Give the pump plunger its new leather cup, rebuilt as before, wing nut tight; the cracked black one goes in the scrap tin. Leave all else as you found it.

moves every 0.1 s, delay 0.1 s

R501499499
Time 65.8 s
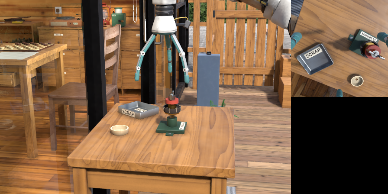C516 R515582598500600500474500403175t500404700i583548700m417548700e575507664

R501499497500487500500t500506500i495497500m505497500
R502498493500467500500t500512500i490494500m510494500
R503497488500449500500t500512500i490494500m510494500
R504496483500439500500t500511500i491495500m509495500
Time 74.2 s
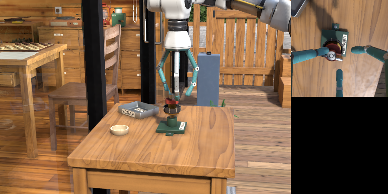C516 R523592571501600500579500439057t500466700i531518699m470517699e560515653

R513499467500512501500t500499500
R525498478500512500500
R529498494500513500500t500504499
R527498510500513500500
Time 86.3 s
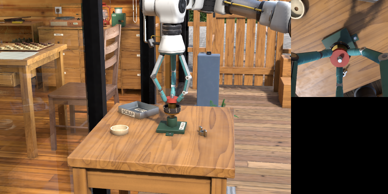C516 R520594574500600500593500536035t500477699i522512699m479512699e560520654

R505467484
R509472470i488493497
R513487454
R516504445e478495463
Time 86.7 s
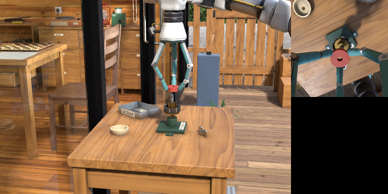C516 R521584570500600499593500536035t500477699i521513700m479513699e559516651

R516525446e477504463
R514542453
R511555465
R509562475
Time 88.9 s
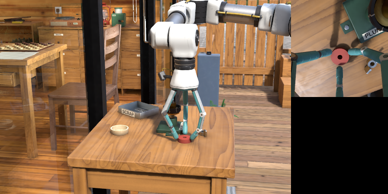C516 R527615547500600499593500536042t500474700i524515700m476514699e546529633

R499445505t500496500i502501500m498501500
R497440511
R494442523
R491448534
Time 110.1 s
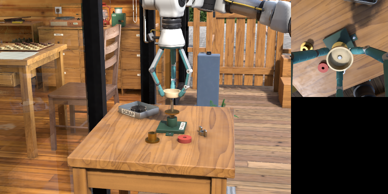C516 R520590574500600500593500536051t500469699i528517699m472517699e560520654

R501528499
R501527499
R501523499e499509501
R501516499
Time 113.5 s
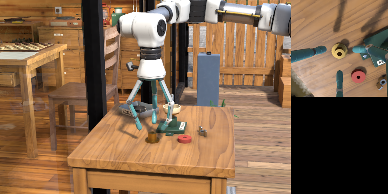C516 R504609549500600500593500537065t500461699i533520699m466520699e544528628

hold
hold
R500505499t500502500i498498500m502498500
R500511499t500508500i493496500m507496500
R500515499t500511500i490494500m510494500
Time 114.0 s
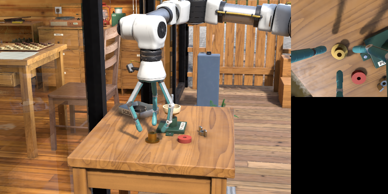C516 R504610549500600500593500536064t500462699i533519699m467520699e544529628

R500515498t500501500i497498500m502498500
R501510498t500505499i492495498m508495498
Rt500504500i497498500m503498500
Rt500503500i496498500m504498500
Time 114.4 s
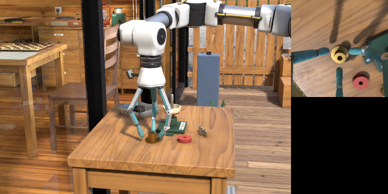C516 R503615548500600500593500536046t500469699i525514699m474514699e543531628

Rt500499501i501501501m499501501
Rt500501500i498499500m502499500
Rt500506499i493496498m507496498
Rt500504500i499499500m502499500
Rt500503501i498498501m502499501
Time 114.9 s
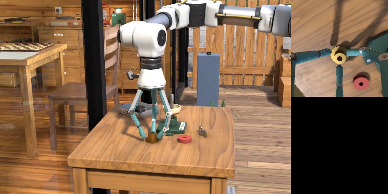C516 R504615548500600500593500536034t500475699i519511699m480511698e543531627

Rt500503501i499499502m501499502
Rt500504500i497498500m503498500
Rt500505500i495498500m504498500
Rt500505500i495498500m504498500
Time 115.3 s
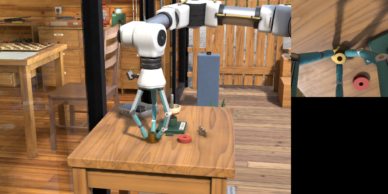C516 R504615548500600500593500536026t500480699i517509700m483509699e543531628

Rt500505500i500501500m504498500
Rt500502499i497498499m503499499
Rt500505498i491494497m508495497
Rt500507497i488492496m510494496
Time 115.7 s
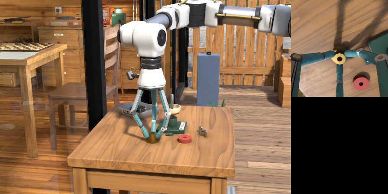C516 R503615548500600500593500536022t500483699i516509700m485509700e543531628

R501498499i489494496
R501491499
R501481499
R501466500
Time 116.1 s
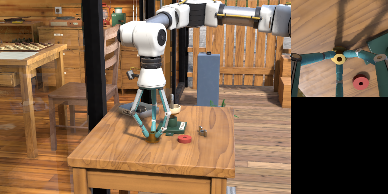C516 R504614548500600500593500536020t500484699i514508700m485508699e543531628

R502454501
R505444505
R509440512t500508498i488494496m512493496
R515442521t500509497i486493495m513492495
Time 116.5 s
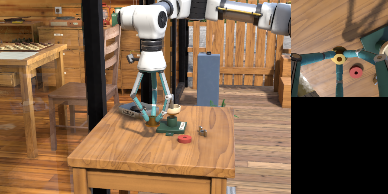C516 R504600550500600500593500536020t500484699i514508700m485508699e544525629

R521449531t500510497m514492494
R526461540
R530474545t500509497
R529486544
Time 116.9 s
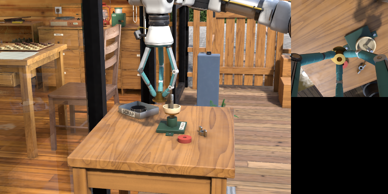C516 R511585560500600499593501536019t500484699i514508699m485508699e550517638

R526495540e525500539
R520501530e520502530
R514504520e514502520
R509504510
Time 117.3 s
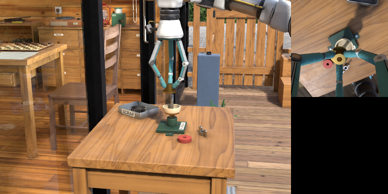C516 R518583572499600499593501536019t500484699i514508699m485508699e559516651

hold
R502501500
hold
hold
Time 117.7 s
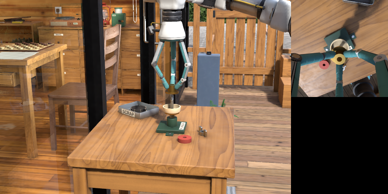C516 R520585574500600500593500536019t500484699i514508699m485508699e560516653

hold
R500499499
R500500500
R500501500
R500503499
R501504499
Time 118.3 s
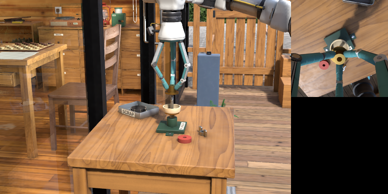C516 R520585574500600500593500536019t500484699i514508699m485508699e560517653

R501505499i485493495m515493495
hold
hold
hold
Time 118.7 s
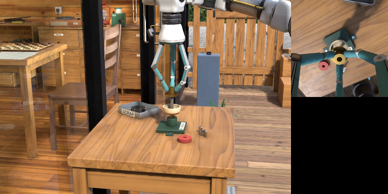C516 R520587575500600500593500536019t500484699i514508700m485509699e560518654

R501499498
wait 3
R501505499
R501512499
R501521499
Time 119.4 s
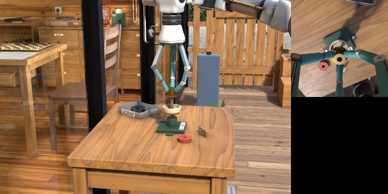C516 R520588574500600500593500537019t500484698i514508700m485509699e560518653

R501526499
R501525499
R501521499
R500514498t500508498i485493494
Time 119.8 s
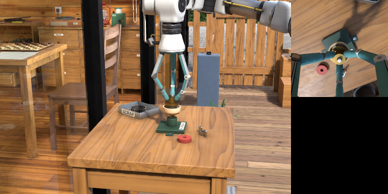C516 R520595575500600500593500537019t500484698i514508700m485509699e559522654

R500509499
hold
R501501499
hold
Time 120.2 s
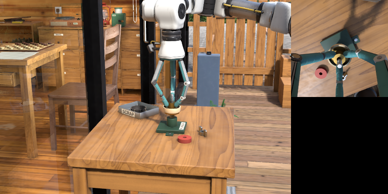C516 R520599575500600500593500536019t500484699i513508699m485509699e559524654

hold
Rt500504499i492497498m508496498
R501498499t500501500i499500500m500500501
R501497499t500499500i501500500m499501500
R501496499t500498500i501501500m499501500
R501489499i502501499m499501499
R501481498t500497500m498501500
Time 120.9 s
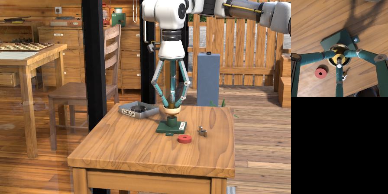C516 R520599575500600500593500536023t500482699i515509700m483510700e559524654

R500472498t500492500i508504500m493504500
R501468497t500486500i512507500m489506500
R504469488i511506500
R508474476i506503500m495503500
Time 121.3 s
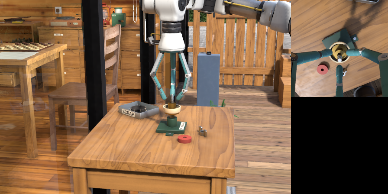C516 R520592574500600500593500536041t500473699i523513699m476514700e560521654

R513485459e485488474
R516497448e480491466
R517514445
R517529448
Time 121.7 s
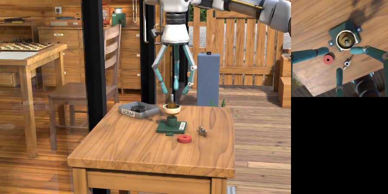C516 R523586564500600500593500536053t500467699i529516699m472516700e556516646

R514543458
R511550469
R507551481
R505546488
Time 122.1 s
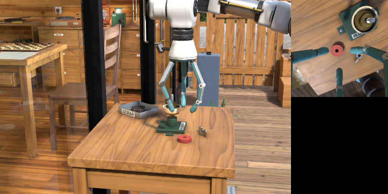C516 R527598550500600500593500536053t500467699i529516699m472516700e548520636

R503537494
R502526496
R501516498
hold
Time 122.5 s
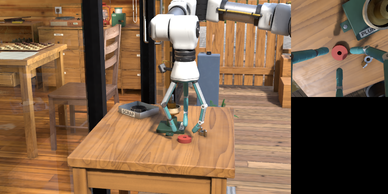C516 R528611547500600500593500536053t500467699i529516699m472516700e546527633

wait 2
R501499499
hold
R501500499
R501505499
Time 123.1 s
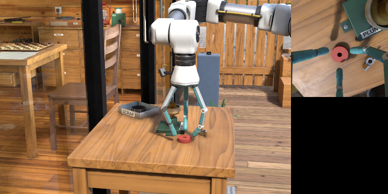C516 R528613547500600500593500536053t500467699i529516699m472516700e546529633

R501511499
R501514499
R500514499
hold
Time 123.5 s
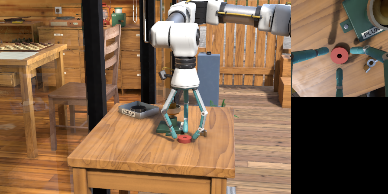C516 R528616547500600500593500536053t500467699i529516699m472516700e546530633

R501505499
hold
hold
hold
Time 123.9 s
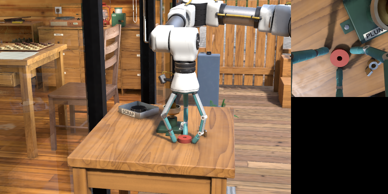C516 R528618547500600500593500536053t500467699i529516699m472516700e545531633

Rt500502500i498499500m503499500
Rt500504500i496498500m504497500
Rt500504500m504497500
Rt500504500i496498500m504497500
Rt500504500i496498500m505498500
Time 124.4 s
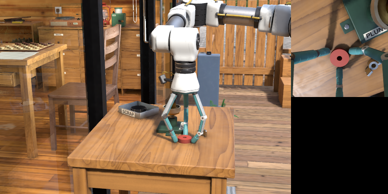C516 R528619547500600500593500536045t500471699i525515699m475514700e545532633

Rt500504500i496498500m505498500
Rt500504500i496498500m504498500
Rt500501500i498499500m502499499
Rt500505499i493496498m508495498
Rt500509497i488493496m513492495
R500498499t500511497i486492495m515492495
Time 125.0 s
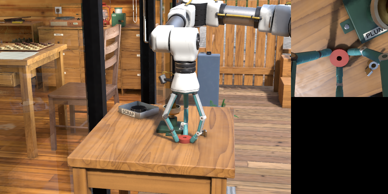C516 R528618547500600500593500536037t500475699i522513700m479512700e545532633

R500492499t500510497
R500482499
R500468500e504480504
R500456502
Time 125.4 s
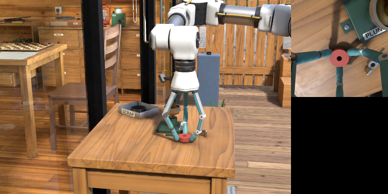C516 R528617547500600500593500536035t500476699i521512699m480512699e546531633

R499446506
R497442511
R494444521
R491448530
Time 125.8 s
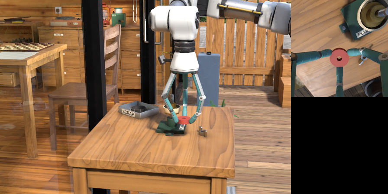C516 R527602549500600500593500536035t500476699i521512699m480512699e548522635

R488460541
R487472547
R486485547
R488494542
